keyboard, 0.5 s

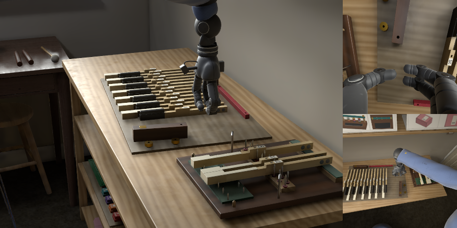R 104 636 1611, 1 100 -1, -26 2 97, 14, tips 0 -19 159, 15 18 160, -15 18 161. Base. Camera 714, 0 37 93, 100 1 0

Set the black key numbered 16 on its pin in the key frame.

> a55 f13 w110 e1
